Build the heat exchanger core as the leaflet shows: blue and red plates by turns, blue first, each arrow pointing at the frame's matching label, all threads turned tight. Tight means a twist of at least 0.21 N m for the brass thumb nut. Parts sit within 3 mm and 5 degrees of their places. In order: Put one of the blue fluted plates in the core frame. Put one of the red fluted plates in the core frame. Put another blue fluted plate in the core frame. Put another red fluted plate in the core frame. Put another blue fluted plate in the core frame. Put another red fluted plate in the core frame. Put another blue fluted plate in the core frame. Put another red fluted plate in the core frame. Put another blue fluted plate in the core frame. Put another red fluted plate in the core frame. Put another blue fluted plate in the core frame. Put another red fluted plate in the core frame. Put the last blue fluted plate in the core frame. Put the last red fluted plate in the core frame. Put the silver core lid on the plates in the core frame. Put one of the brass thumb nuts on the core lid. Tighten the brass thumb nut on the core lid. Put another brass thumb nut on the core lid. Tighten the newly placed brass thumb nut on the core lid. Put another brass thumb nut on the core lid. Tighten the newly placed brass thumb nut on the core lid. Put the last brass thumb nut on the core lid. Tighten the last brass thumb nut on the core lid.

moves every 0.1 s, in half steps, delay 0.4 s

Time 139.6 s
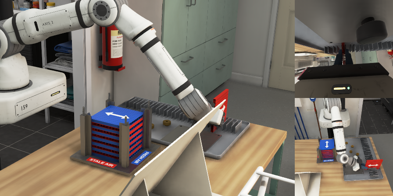C520 R561654608541557571413501550008e473558590

R500486500
R498468498
R493444495502502502500
R480428489505502509500
R450424474508504524500
R418430456512508538500
R399436445517510547500
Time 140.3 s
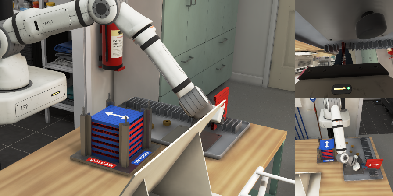C520 R561650608541557571413500550008e471553590

R393440444518512552500
R391444444516512553500
R389444444514510553500
R390444442514512555500
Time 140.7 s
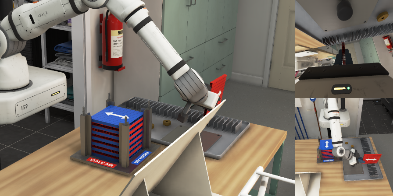C520 R549635601534559573418481554008e462540587

R390446442514512555500
R390448442511512556500
R388448442509512558500
R388448442509514558500
